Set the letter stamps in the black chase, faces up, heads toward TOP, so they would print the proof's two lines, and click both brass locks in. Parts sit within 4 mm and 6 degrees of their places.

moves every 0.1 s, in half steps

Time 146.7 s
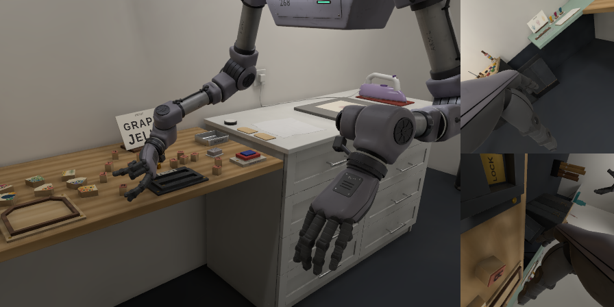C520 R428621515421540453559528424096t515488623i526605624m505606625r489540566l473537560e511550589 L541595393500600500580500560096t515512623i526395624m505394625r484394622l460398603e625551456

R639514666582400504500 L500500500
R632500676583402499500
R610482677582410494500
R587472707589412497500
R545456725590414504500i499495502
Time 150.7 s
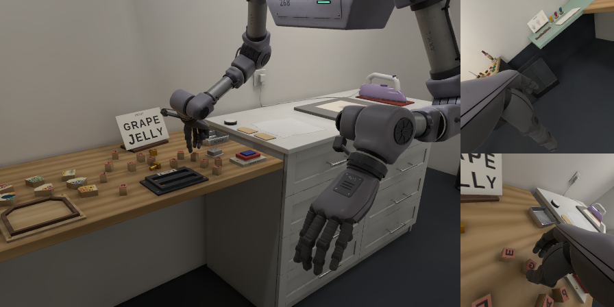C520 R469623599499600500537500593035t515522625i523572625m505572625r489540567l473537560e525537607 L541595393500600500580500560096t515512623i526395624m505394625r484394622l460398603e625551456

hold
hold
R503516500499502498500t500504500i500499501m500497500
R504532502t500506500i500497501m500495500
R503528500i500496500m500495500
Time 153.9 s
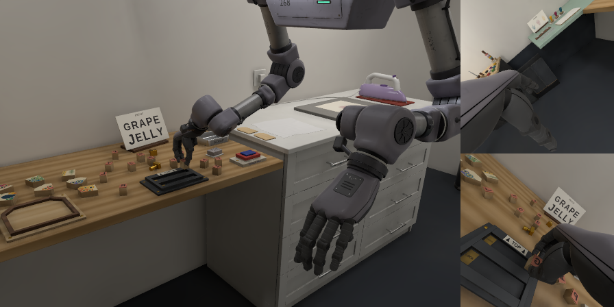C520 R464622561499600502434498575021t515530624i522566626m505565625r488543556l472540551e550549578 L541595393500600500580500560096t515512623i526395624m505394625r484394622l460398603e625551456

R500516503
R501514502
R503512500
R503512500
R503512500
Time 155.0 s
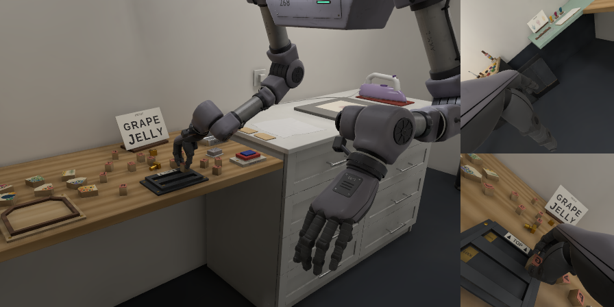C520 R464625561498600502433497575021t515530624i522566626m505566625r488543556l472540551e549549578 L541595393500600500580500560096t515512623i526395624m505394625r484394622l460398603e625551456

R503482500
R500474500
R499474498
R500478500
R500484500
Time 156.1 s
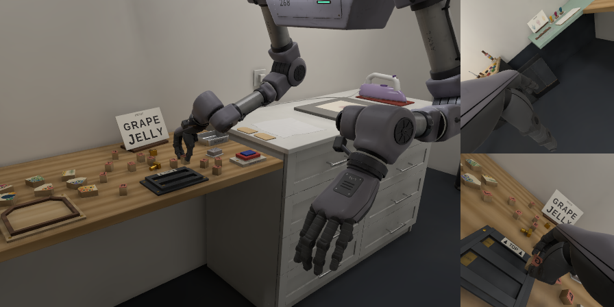C520 R464618561498600502434498575021t515530624i522566626m505565625r488543556l472540551e551548580 L541595393500600500580500560096t515512623i526395624m505394625r484394622l460398603e625551456

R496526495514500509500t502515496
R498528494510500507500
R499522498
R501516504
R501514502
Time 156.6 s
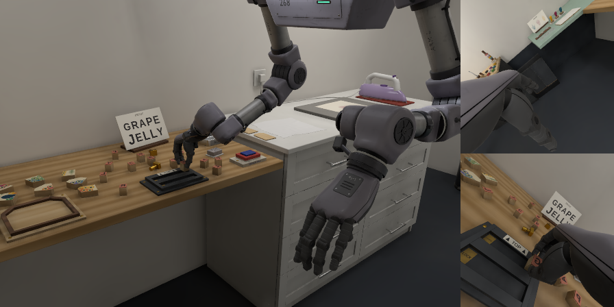C520 R464624561494599509434489574021t515529624i522566626m505565625r488543556l472540551e551550575 L541595393500600500580500560096t515512623i526395624m505394625r484394622l460398603e625551456

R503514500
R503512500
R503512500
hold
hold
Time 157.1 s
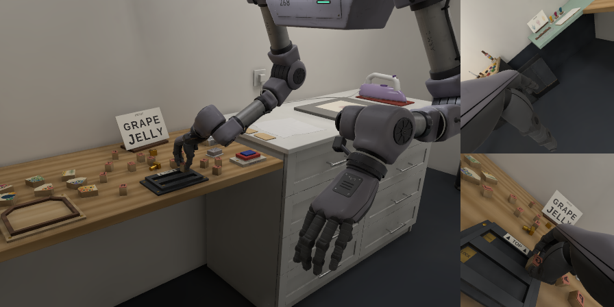C520 R463625562494599509434489574021t515529624i522566626m505565625r488543556l472540551e550550575 L541595393500600500580500560096t515512623i526395624m505394625r484394622l460398603e625551456

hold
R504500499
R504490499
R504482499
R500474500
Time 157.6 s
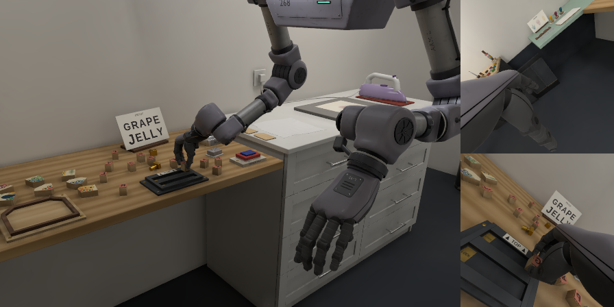C520 R464623561494599509434490574021t516529624i522565626m505565625r488543556l472540551e551550575 L541595393500600500580500560096t515512623i526395624m505394625r484394622l460398603e625551456

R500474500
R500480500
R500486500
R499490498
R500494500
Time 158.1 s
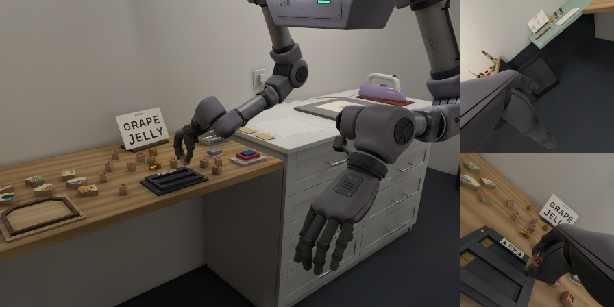C520 R464618561494599509434490574021t516529624i522565626m505565625r488543556l472540551e552549576 L541595393500600500580500560096t515512623i526395624m505394625r484394622l460398603e625551456

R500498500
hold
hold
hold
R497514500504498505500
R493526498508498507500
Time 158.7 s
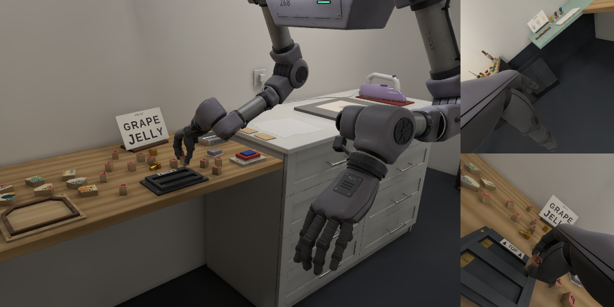C520 R464620561492599511433487573021t516529624i522565626m505565625r488543556l472540551e552549576 L541595393500600500580500560096t515512623i526395624m505394625r484394622l460398603e625551456

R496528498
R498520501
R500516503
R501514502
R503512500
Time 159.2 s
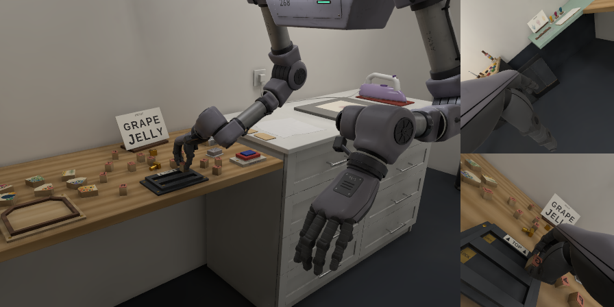C520 R463625562491599512434485573021t516529624i522565626m505565625r488543556l472540551e551550574 L541595393500600500580500560096t515512623i526395624m505394625r484394622l460398603e625551456

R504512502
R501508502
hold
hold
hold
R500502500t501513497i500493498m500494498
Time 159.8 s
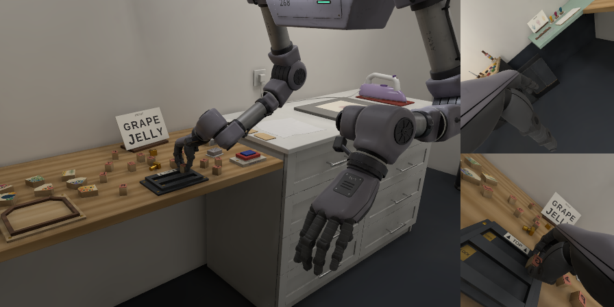C520 R463627562491599512434485573021t516529624i522565626m505565625r488543556l472540551e550551574 L541595393500600500580500560096t515512623i526395624m505394625r484394622l460398603e625551456

R501504502t500504499i500498499m500498499
Rt500499500i500501500m500501500
hold
R502502499i500501500m500501500
R502498499t500499500i500501500m500501500
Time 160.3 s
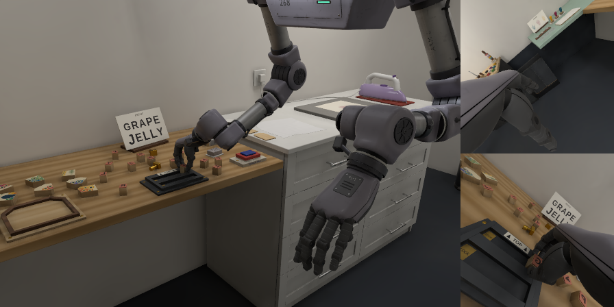C520 R464627562491599512434485573025t515527624i522567626m505567625r488543556l472540551e550551574 L541595393500600500580500560096t515512623i526395624m505394625r484394622l460398603e625551456

R500484500t500497500i500503500m500503500
R499470498t500493500i501506500m500506500r500499503l500499502
R489462491500504500500t500494500r500498506l501498505
R475466479499510498500t500497500i500503500r500497507l501498507
R448478459496520498500m500501500r500499506
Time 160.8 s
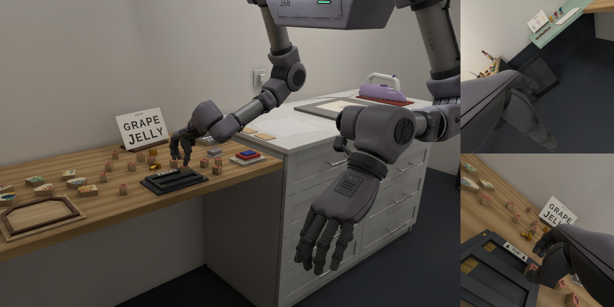C520 R460619559492599512437486577037t515521625i523573626m505572625r489540562l473538556e550551573 L541595393500600500580500560096t515512623i526395624m505394625r484394622l460398603e625551456

R427494444495528496500r500500505l500500504
R409498430492534496500l500500502
R404498426492536496500r500500502
R403500425492538496500
R404504426490536497500
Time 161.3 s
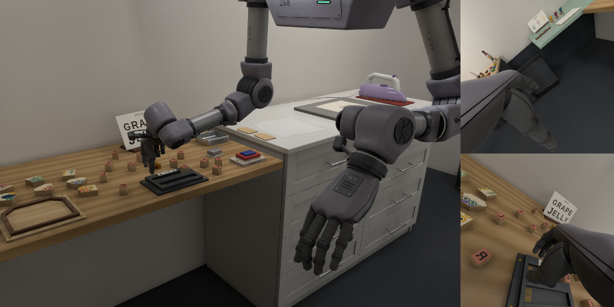C520 R436619540498600505465494594036t515521625i523573626m505572625r489540566l473538559e521560552 L541595393500600500580500560096t515512623i526395624m505394625r484394622l460398603e625551456

R410510432492534499500
R421518439492530499500
R443518452494522499500
R464514472497514500500
R486510488497506500500
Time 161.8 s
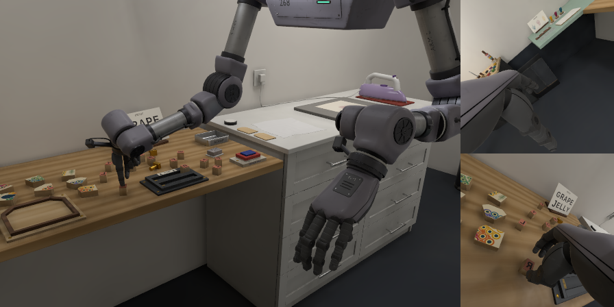C520 R420623527500600501486499599036t515521625i523573626m505572625r489540566l473538559e496556535 L541595393500600500580500560096t515512623i526395624m505394625r484394622l460398603e625551456

R496506498
R500504500
hold
hold
hold
R500512500t500504500i500495500m500496500
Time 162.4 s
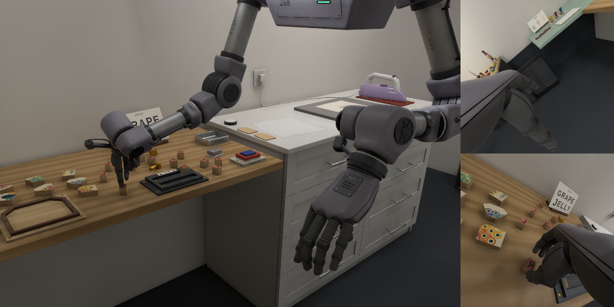C520 R420624527500600500486500599036t515521625i523573626m505572625r489540566l473538559e495556535 L541595393500600500580500560096t515512623i526395624m505394625r484394622l460398603e625551456

R500524500t500505500i499494500m500495500
R500524500t500505500i499494500m500495500
R500516500t500505500i499494500m500495500
R500508500t500505500i499494500m500495500
Rt500502500i499493500m500495500
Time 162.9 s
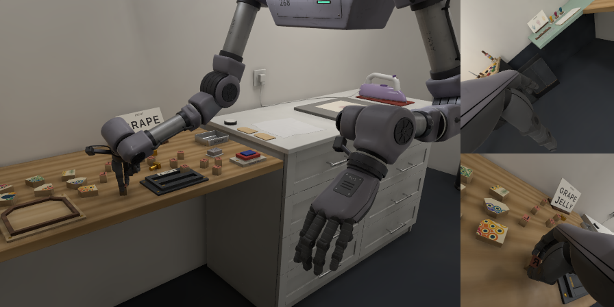C520 R420629527500600500486500599024t515527625i522565626m505566626r489540566l473538559e494555533 L541595393500600500580500560096t515512623i526395624m505394625r484394622l460398603e625551456

Rt500503499i500497499m500499499
R504494502t501510497i500495498m500496498r500500498l500500499
R515476511500496500500t502518495i499493497m500495497r500500497l500500497
R530460525500488500500t502519494i499491497m500493497
R557454548500478500500i499490497m500492497r500500497
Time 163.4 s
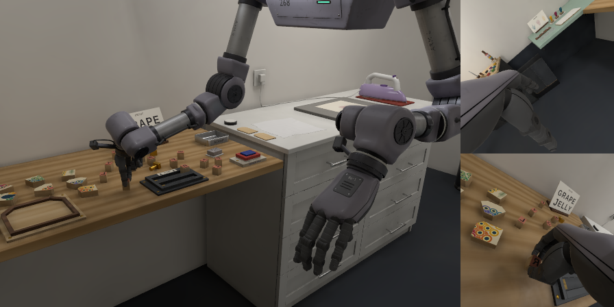C520 R423624529500600500482500598021t515528624i522564626m505565625r489540563l473538557e500558538 L541595393500600500580500560096t515512623i526395624m505394625r484394622l460398603e625551456

R582456569502468499500r500500497l500500498
R601472584502462499500t501517495l500500498
R608490590500458500500r500500497l500500498
R603498586500458500500l500501498
R594500578500464500500
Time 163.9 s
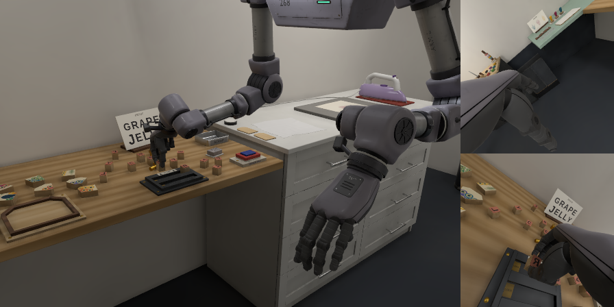C520 R448617550500600500449500586021t515528624i522564626m505565625r489540559l473538554e533558566 L541595393500600500580500560096t515512623i526395624m505394625r484394622l460398603e625551456

R567500555500474500500t502517495r500501498l500501498
R542500534500484500500
R518500514500492500500
R506502505r500501498l500501499
R500504500
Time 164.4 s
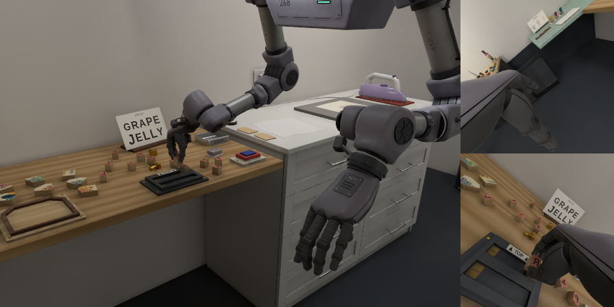C520 R459618559500600500438500578021t515528624i522564626m505565625r488541557l473539552e545551577 L541595393500600500580500560096t515512623i526395624m505394625r484394622l460398603e625551456

hold
hold
hold
R502514499501502502500
R503524500501504504500
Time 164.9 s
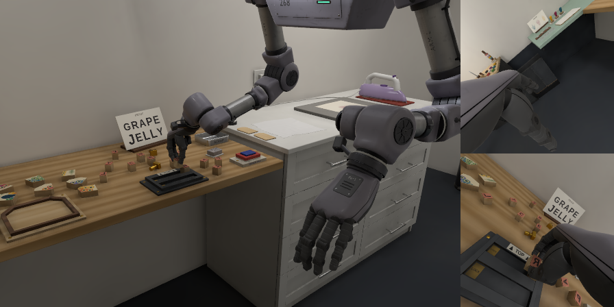C520 R459620559499600500439499579021t515528624i522564626m505565625r488542556l472540551e545552577 L541595393500600500580500560096t515512623i526395624m505394625r484394622l460398603e625551456

R503526500
R501520502
R501516502
R503514500
R504514502
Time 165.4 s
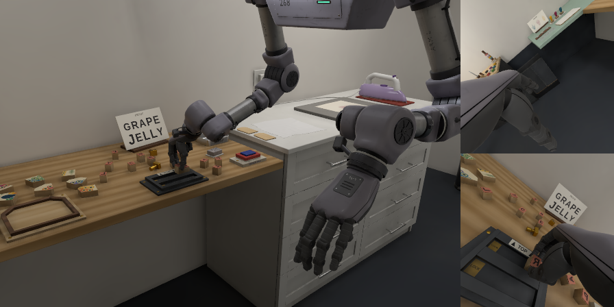C520 R459625559498600500439499580021t515528624i522564626m505565625r488542556l472540551e545552575 L541595393500600500580500560096t515512623i526395624m505394625r484394622l460398603e625551456

R501512502
R501508502
hold
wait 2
R500502500t501509498i500495499m500496499
R501504502t499500500i500499500m500499500
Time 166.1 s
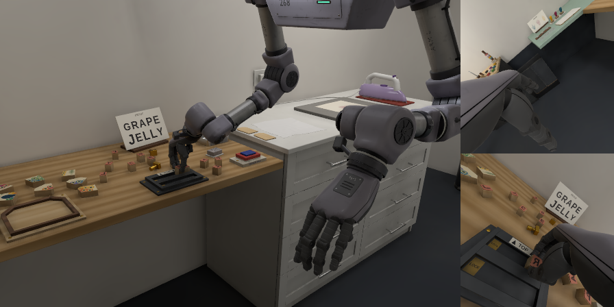C520 R459626559498600500439499580021t515528624i522564626m505565625r488542556l472540551e544552575 L541595393500600500580500560096t515512623i526395624m505394625r484394622l460398603e625551456

Rt500499500i500501500m500501500
hold
Rt500500499i500501500m500501500
R500498500500502500500t500499500i500501500m500501500
R500486503500504500500t500495500i501506500m500505500r500500501
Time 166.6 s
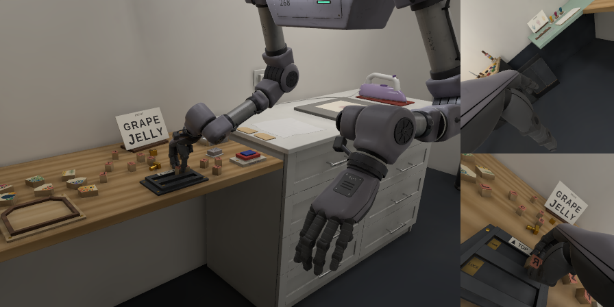C520 R460627559498600500440499580025t515526624i522566626m505566625r488542556l472540551e544552575 L541595393500600500580500560096t515512623i526395624m505394625r484394622l460398603e625551456

R501470509500510500500t500494501i501507500m500506500r500499505l500499504
R501464529500532500500t500496500
R500468554500556500500r500499505l500499505
R499480580499582498500r500499505l500499504
R501496596499602498500r500499505l500499504
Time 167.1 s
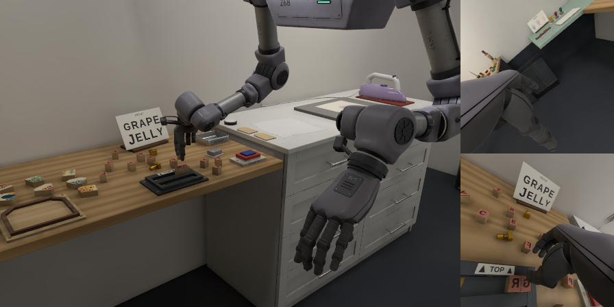C520 R460619573498600500486500599036t515521624i523573626m505572625r489540563l473538557e537551583 L541595393500600500580500560096t515512623i526395624m505394625r484394622l460398603e625551456

R500510599500606497500
R500518592500596497500
R500518567500570497500r500500501
R500514544500546497500
R501510519499522498500i500499499
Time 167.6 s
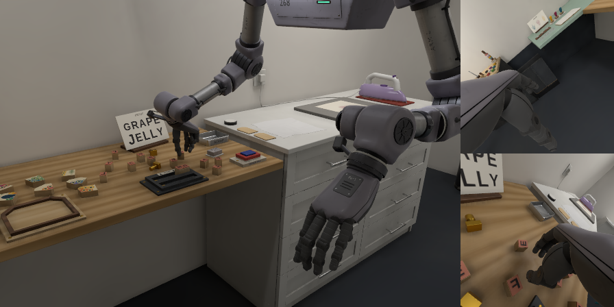C520 R460623591500600500550500587036t515521624i523573626m505572625r489540566l473538559e517544599 L541595393500600500580500560096t515512623i526395624m505394625r484394622l460398603e625551456

hold
R500502500
hold
hold
hold
R517500493
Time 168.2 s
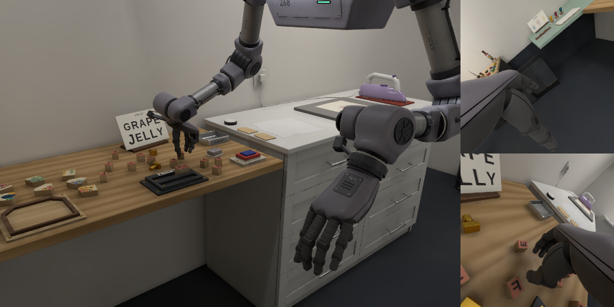C520 R460624591500600500551500586036t515521624i523572625m505572625r489540566l473538559e516544599 L541595393500600500580500560096t515512623i526395624m505394625r484394622l460398603e625551456

R537500483
R566500469500502500500
R582500460
R571500465
R548500477
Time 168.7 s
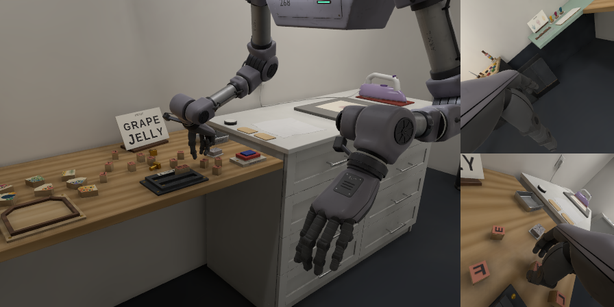C520 R477624583500600500551500586036t515521624i523572625m505572625r489540566l473538559e531546595 L542595393500600500580500560096t515512623i526395624m505394625r484394622l460398603e625551456

R522500489
R508502497
R500502500
hold
hold
hold
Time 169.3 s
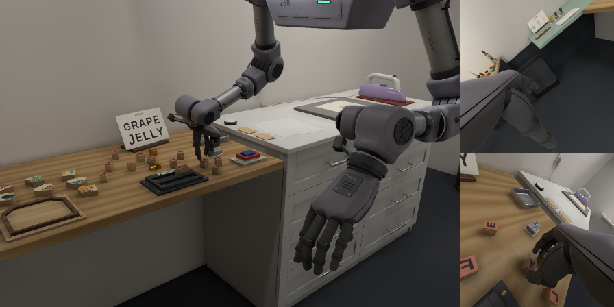C520 R479624582500600500551500586036t515521624i523572625m505572625r489540566l473538559e534546593 L541595393500600500580500560096t515512623i526395624m505394625r484394622l460398603e625551456

R500514500t500503500i500498500m500496500
R501526502502500499500t500504500i500496500m500495500
R503524500t500504500m500495500
R500516500t500504500i500497500m500495500
Rt500503500i500497500m500495500
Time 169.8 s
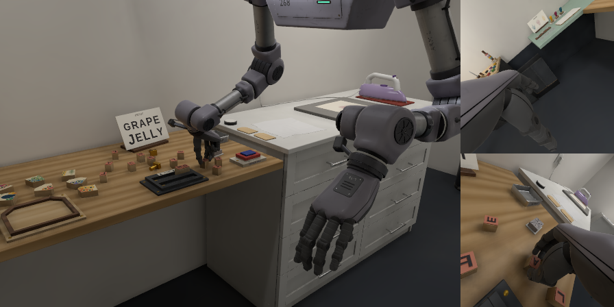C520 R480629582500600501551499586027t515525624i522568625m505567625r489540566l473538559e534548590 L541595393500600500580500560096t515512623i526395624m505394625r484394622l460398603e625551456

R500502500t500503500i500497500m500495500
R500498500t500499500i500496500m500499499
R500494500500498500500m500500499
R498476497497490500500i500496500
R495458494495476496500t500501500i500501500
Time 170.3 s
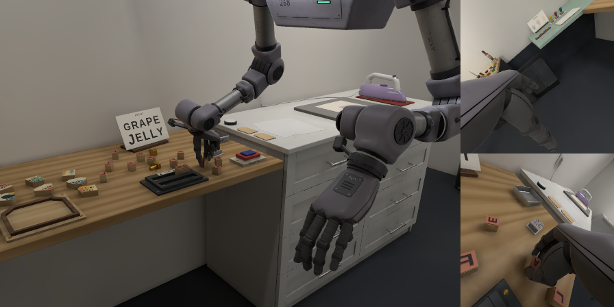C520 R479627582500600500549500587025t515524624i522564625m505565625r489540566l473538559e535548591 L541595393500600500580500560096t515512623i526395624m505394625r484394622l460398603e625551456

R490448490491454491500t501508498i500498499m500497499r500500499l500500499
R487450485489434488500t501515496i500496498m500494498r500500497l500500497
R484468482486420488500t502518495i499492498m500492497
R485486479485412489500t501516496r500500497
R483496477483408490500r500500497l500500498
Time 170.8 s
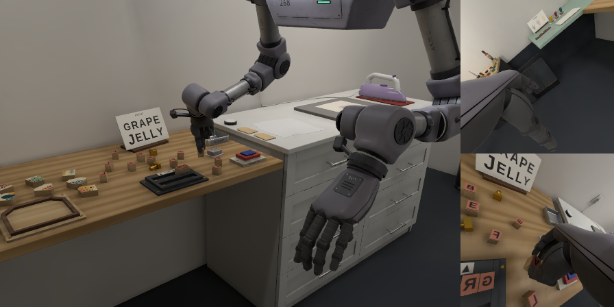C520 R476616578513599493489509599021t515528623i522564625m505564625r489540563l473538556e541543595 L541595393500600500580500560096t515512623i526395624m505394625r484394622l460398603e625551456

R483496477483404490500t501514496m500492497l500500498
R482498479483406490500r500500497l500500498
R482498479481404491500r500500497l500501498
R483498480481406494500
R483498480482404496500r500501497l500501498
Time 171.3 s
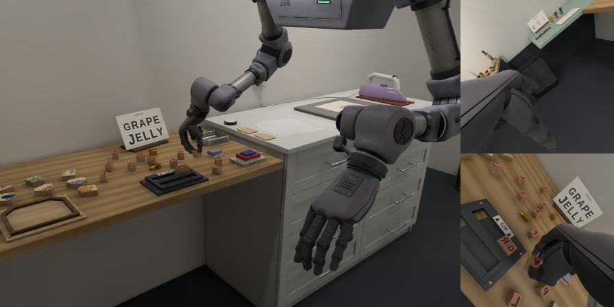C520 R472616572528596496419526552021t515528624i522564625m505564625r489540559l473538554e542534606 L541595393500600500580500560096t515512623i526395624m505394625r484394622l460398603e625551456

R483500480480402497500
R483500480480404497500
R481500481480404497500r500501499l500501499
R481502481479404498500
R481502481480404500500
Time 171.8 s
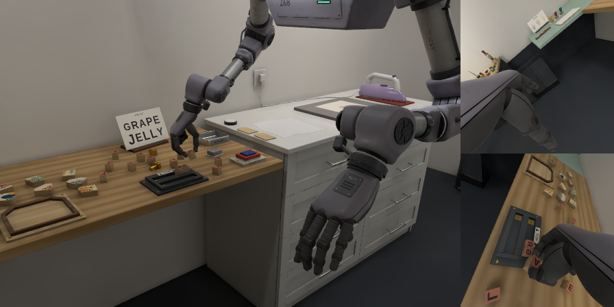C520 R468616567529595507412530463021t515528624i522564625m505564625r488542556l472540552e527521621 L541595393500600500580500560096t515512623i526395624m505394625r484394622l460398603e625551456

R481502481480404503500r500502499l500501499
R480502483481408504500
R478502484481412504500
R480502483482416503500
R479502481484414505500
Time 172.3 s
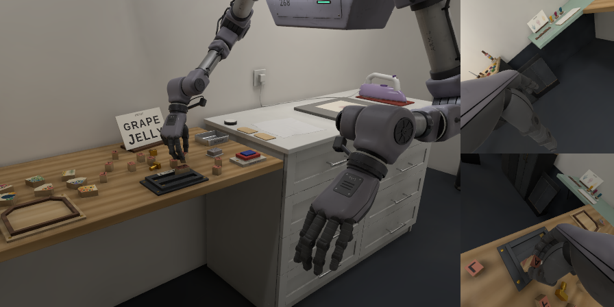C520 R462616562517598512470516406021t515528624i522564625m505564625r488543555l472540551e505514624 L541595393500600500580500560096t515512623i526395624m505394625r484394622l460398603e625551456

R480504480482412506500
R479504478482412506500
R479502478483416507500
R480502480485424506500
R485502486488440504500
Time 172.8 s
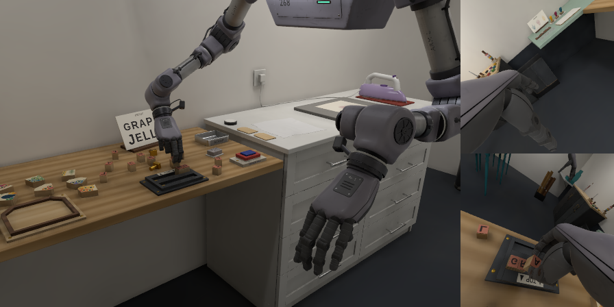C520 R456617557502600504546502411021t515528624i522564625m505564625r488543555l472540551e497526614 L541595393500600500580500560096t515512623i526395624m505394625r484394622l460398603e625551456

R490502490492460503500
R495502496497480502500
R499504498
hold
R500502500
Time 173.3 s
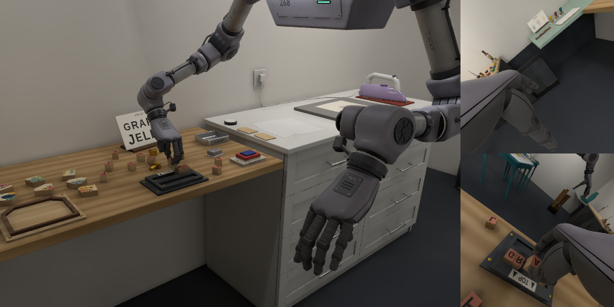C520 R455618555500600500562500422021t515528624i522564625m505564625r488543555l472540551e496531609 L541595393500600500580500560096t515512623i526395624m505394625r484394622l460398603e625551456

R500502500
hold
hold
hold
R502512503492496503500
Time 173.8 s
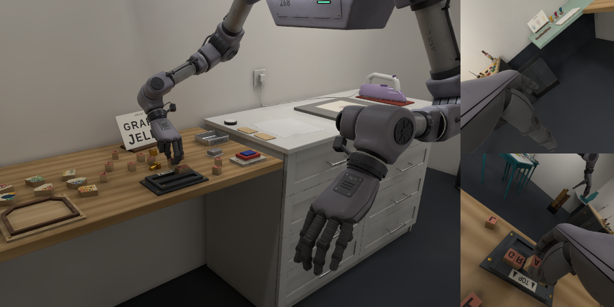C520 R455619555500600500562500422021t515528624i522564625m505564625r488543555l472540551e497531609 L541595393500600500580500560096t515512623i526395624m505394625r484394622l460398603e625551456

R505522504486494505500
R505522504488496504500
R501520502
R500516500
R503516500
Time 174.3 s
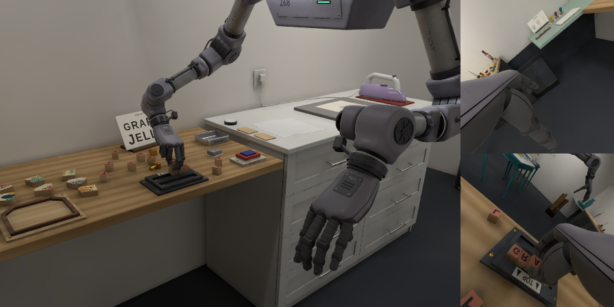C520 R456624556498600493564496423021t515528624i522564625m505564625r488543555l472540551e498533607 L541595393500600500580500560096t515512623i526395624m505394625r484394622l460398603e625551456

R502514503
R501512502
hold
R501502502
hold
